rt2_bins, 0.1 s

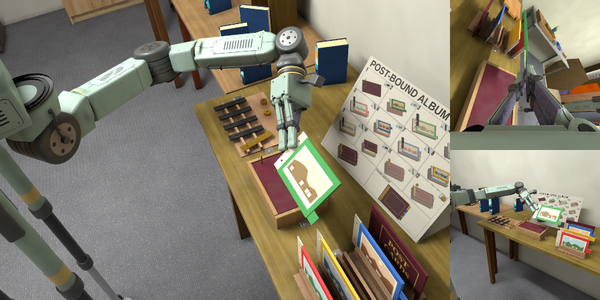R 658 -263 164, -60 -70 -39, -67 17 73, 2. Camera 281 -781 817, 28 65 -71, 84 -53 -15

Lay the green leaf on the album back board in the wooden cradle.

0 129 135 125 131 142 127 255
